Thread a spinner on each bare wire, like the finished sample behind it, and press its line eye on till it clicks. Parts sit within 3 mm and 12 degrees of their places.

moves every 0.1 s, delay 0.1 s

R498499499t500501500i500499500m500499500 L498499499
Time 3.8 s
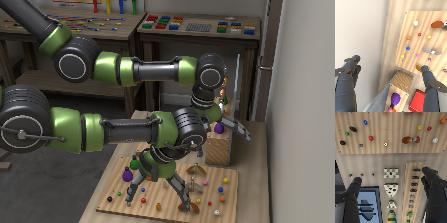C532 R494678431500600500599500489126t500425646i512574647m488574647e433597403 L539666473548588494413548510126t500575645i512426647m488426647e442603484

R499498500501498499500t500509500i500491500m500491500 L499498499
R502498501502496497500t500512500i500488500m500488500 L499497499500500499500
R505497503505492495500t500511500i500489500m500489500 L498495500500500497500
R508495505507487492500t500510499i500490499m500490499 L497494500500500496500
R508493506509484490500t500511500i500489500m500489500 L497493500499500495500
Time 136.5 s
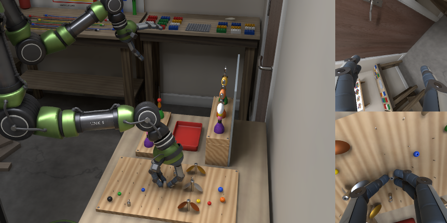C532 R499703474494600503408493539009t500487646i512514646m488512647e400639470 L482650627576556533448583478126t500575645i512426647m488426647e375636580

Rt500500499i500501500m500494500
Rt500503498i500498499m500499499
Rt500504498i500496498m500499499
hold
R499499500
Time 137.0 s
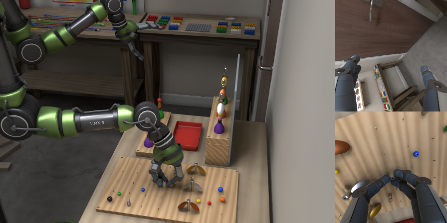C532 R499703474494600503408493539003t500490645i512514647m488506646e400639470 L482650627576556533448583478126t500575645i512426647m488426647e375636580

hold
R499498500i500495498
R499496500
R499493500
R499490500
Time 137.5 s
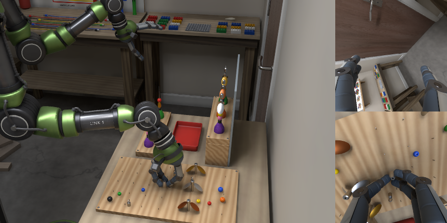C532 R499702474494600503408493539003t500490645i512514647m488506646e400639470 L482650627576556533448583478126t500575645i512426647m488426647e375636580

R498481503
R497469507
R495458516
R492452525500499500500
R490452534500497500500
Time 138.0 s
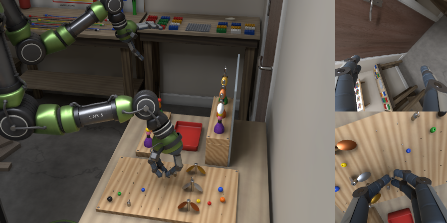C532 R498692476494600503408493539003t500490645i512514647m488506646e400639470 L482650627576556533448583478126t500575645i512426647m488426647e375636580

R488455540500496501500
R487459545500495501500
R486463548500494501500
R486467550500494500500
R485470552501494500500
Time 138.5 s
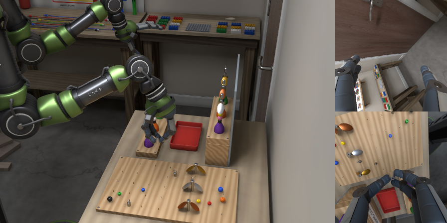C532 R493672494494600502406493533003t500490645i512514647m488506646e402639471 L482650627576556533448583478126t500575645i512426647m488426647e375636580

R485474552501495500500
R485478552501496501500
R486485547
R488492538
R492498526
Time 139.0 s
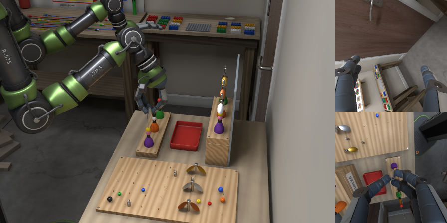C532 R487661517493600502404493526003t500490645i512514647m488506646e407638476 L482650627576556533448583478126t500575645i512426647m488426647e375636580

R495502514
R497504506
R498504501
R499503500
hold
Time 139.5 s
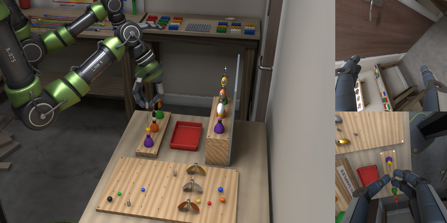C532 R484662525493600502404493526003t500490645i512514647m488506646e409638479 L482650627576556533448583478126t500575645i512426647m488426647e375636580

hold
hold
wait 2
R499503498
R500507498
R500508498
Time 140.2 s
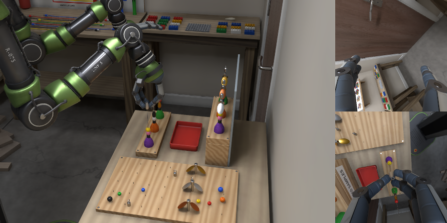C532 R484663525493600502404493526003t500490645i512514647m488506646e408638478 L482650627576556533448583478126t500575645i512426647m488426647e375636580

R500506499
R499505499
R499504500
R499504500
R499503500
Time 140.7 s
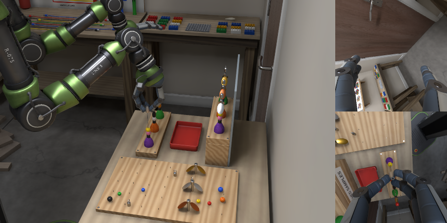C532 R485666524493600502404492526003t500490645i512514647m488506646e407638478 L482650627576556533448583478126t500575645i512426647m488426647e375636580

hold
hold
hold
R499507499
R499516499
R499526499
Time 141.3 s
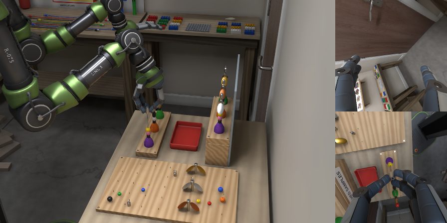C532 R485667524493600502404493526003t500490645i512514647m488506646e407638477 L482650627576556533448583478126t500575645i512426647m488426647e375636580

R499531499
R499530499
R499524499
R499515499500500499500
hold
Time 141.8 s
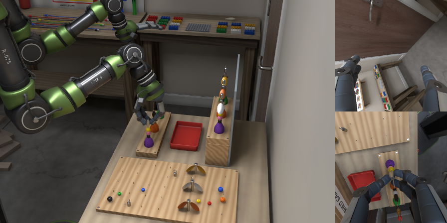C532 R485680524493600502404492526003t500490645i512514647m488506646e405639475 L482650627576556533448583478126t500575645i512426647m488426647e375636580

hold
hold
R499499500t500502500i500496499
Rt500501500i500499500
Rt500499500i500501500m500501500
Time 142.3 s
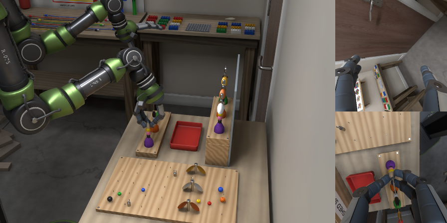C532 R485682524493600502404493526003t500490646i512514647m488506646e404639475 L482650627576556533448583478126t500575645i512426647m488426647e375636580

Rt500498500i500502500m500503500
Rt500496500i500503500m500504500
Rt500495500i500504500m500505500
Rt500492500i500506500m500510501
Ri500503500
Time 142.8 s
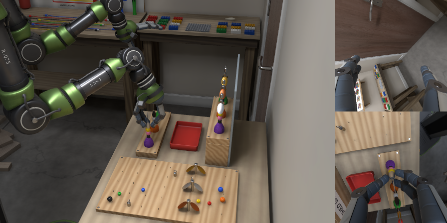C532 R485682524493600502404493526010t500487646i512517647m488510646e404639475 L482650627576556533448583478126t500575645i512426647m488426647e375636580

Ri500500499
Ri500499500
R499498499
R499492499
R499483499
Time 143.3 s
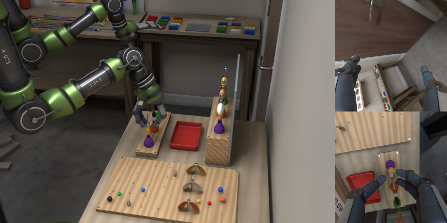C532 R485682524493600502404493526022t500480646i512519647m488518647e404639475 L482650627576556533448583478126t500575645i512426647m488426647e375636580

R499469500
R500458499
R504455495
R511460488
R522473476
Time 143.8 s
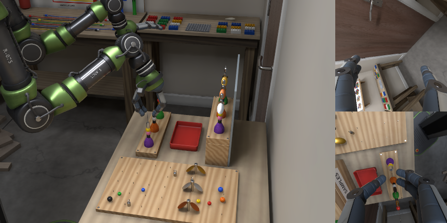C532 R485668524494600502404493526022t500480646i512519647m488518647e407638477 L482650627576556533448583478126t500575645i512426647m488426647e375636580

R534486465
R541498457499500499500
R544506454
R544512454499500498500
R543515455
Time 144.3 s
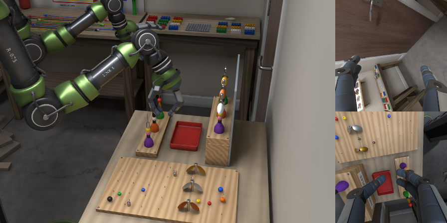C532 R500662509494600501404494526022t500480646i512519647m488518647e414637478 L482650627576556533448583478126t500575645i512426647m488426647e375636580

R543518456499500497500
R543520456
R542522456499500497500
R541524457500500497500
R540527458499500497500
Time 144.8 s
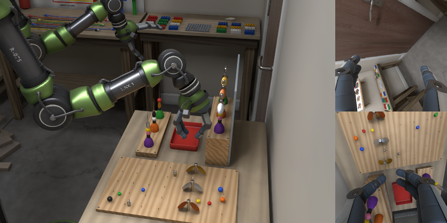C532 R520671489496600501403496526022t500480646i512519647m488518647e424635475 L482650627576556533448583478126t500575645i512426647m488426647e375636580

R539530460499500497500
R536533463499500497500
R531536468
R520536479
R510533490
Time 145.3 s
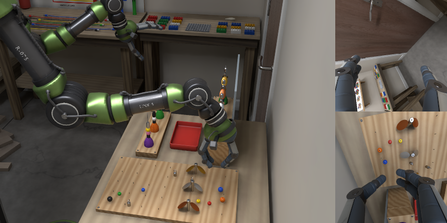C532 R538685472499600500403499526022t500480646i512519647m488518647e435631471 L482650627576556533448583478126t500575645i512426647m488426647e374636580

R502524498
R499516501
R498508501
R498504501
R499501500
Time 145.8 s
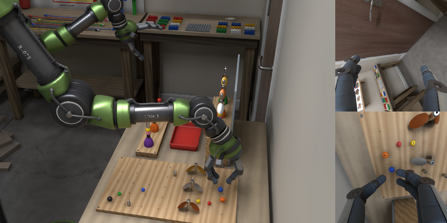C532 R541695469500600500403500526022t500480646i512519647m488518647e438630471 L482650627576556533448583478126t500575645i512426647m488426647e374636580

hold
hold
hold
hold
R499504500
R499509500
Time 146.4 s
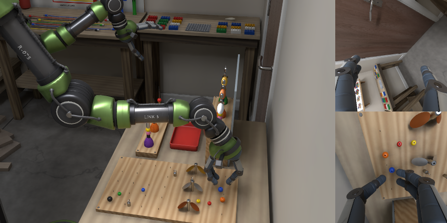C532 R541696469500600500403500526022t500480646i512519647m488518647e438630471 L482650627576556533448583478126t500575645i512426647m488426647e374636580

R499513500
R499514500
R499513500
R499509500
R499504500
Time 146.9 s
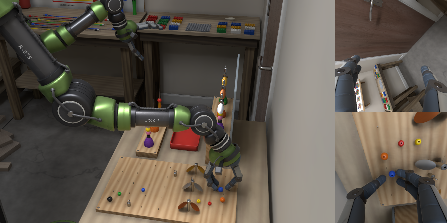C532 R541702469500600500403500526022t500480646i512519647m488518647e439629471 L482650627576556533448583478126t500575645i512426647m488426647e374636580

hold
hold
Rt500505500i500495500m500495500
Rt500506500i500494500m500494500
Rt500506500m500494500
Rt500506500i500494500m500494500
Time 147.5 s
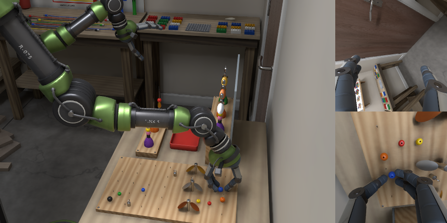C532 R541703469500600500403500526013t500484646i512515647m488514647e439629471 L482650627576556533448583478126t500575645i512426647m488426647e374636580

Rt500506500i500494500m500494500
Rt500501500i500499500m500494500
Rm500494499
Rt500504498i500496498m500498499
hold
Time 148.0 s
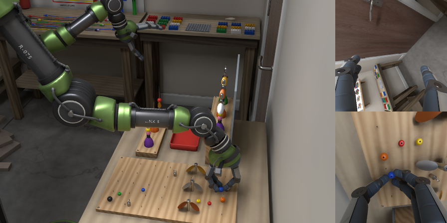C532 R541703469500600500403500526006t500487646i512514648m488506647e439629471 L482650627576556533448583478126t500575645i512426647m488426647e374636580

hold
hold
R499498500
R499495500
R499491500
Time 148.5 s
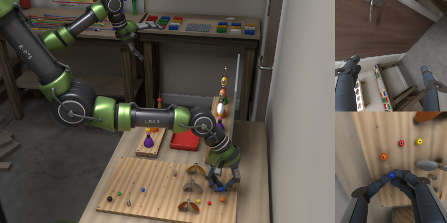C532 R541703469500600500403500526005t500488646i512513647m488507646e439629471 L482650627576556533448583478126t500575645i512426647m488426647e374636580

R498485501
R494472504
R488459509
R480451517
R473450524
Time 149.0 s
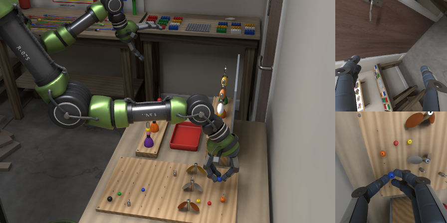C532 R539691471500600500403500526005t500488646i512513647m488507646e436631471 L482650627576556533448583478126t500575645i512426647m488426647e374636580

R467454531500499501500
R464459536
R463464541501499502500
R463468544
R464472547501499502500
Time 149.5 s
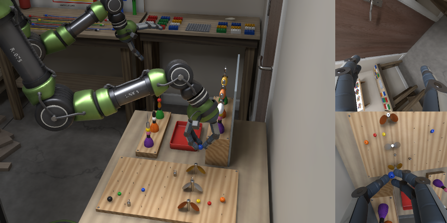C532 R524672486500600500403500525005t500488646i512513647m488507646e425635474 L482650627576556533448583478126t500575645i512426647m488426647e374636580

R464476549500499502500
R464479551500499502500
R465481552500499502500
R466484553501499502500
R467486555
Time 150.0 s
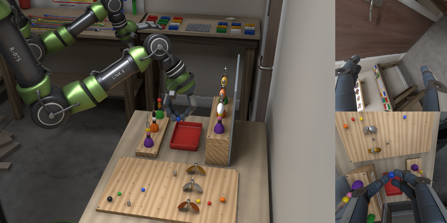C532 R508662509498600500403498523005t500488646i512513647m488507646e418636478 L482650627576556533448583478126t500575645i512426647m488426647e375636580

R469489556501499502500
R470492557
R472495556
R474499555501500502500
R479503547
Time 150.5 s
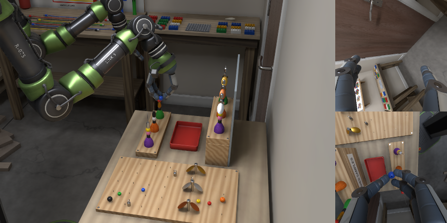C532 R494658534496600501403496522005t500488646i512513647m488507646e418635486 L482650627576556533448583478126t500575645i512426647m488426647e375636580

R485506536
R491507522
R495507511
R498505504
R499503500
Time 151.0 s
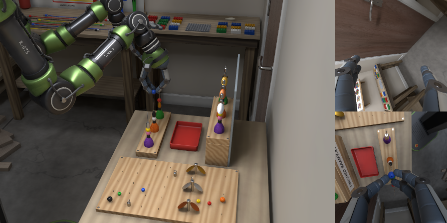C532 R489661547494600501403494523005t500488646i512513647m488507646e418634492 L482651627576556533448583478126t500575645i512426647m488426647e375636580

R499501499
hold
R499500499
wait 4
R499505499
R498510499
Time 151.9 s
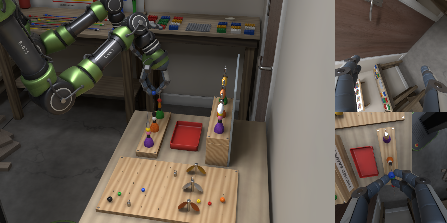C532 R489662547494600501403494523005t500488646i512513647m488507646e418634491 L482650627576556533448583478126t500575645i512426647m488426647e374636580

R498511499
R498507499
R499505499
R499504499
R499504499
